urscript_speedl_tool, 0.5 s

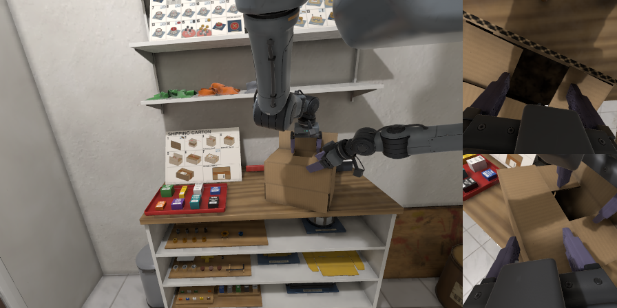R 302 342 790, -46 58 67, 66 -27 70, 71. L 302 330 914, 7 97 23, 97 -1 -26, 94. Base. Camera 545, -2 34 94, 100 7 0

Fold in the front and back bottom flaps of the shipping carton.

speedl(in_tool([-0.001, 0.000, 0.001, 0.00, 0.00, 0.00]), a=5) # right
rq_move(62) # right
speedl(in_tool([0.067, -0.007, -0.153, -0.13, 0.61, 0.27]), a=5) # left
rq_move(16) # left
set_base([0.000, 0.000, 0.000])
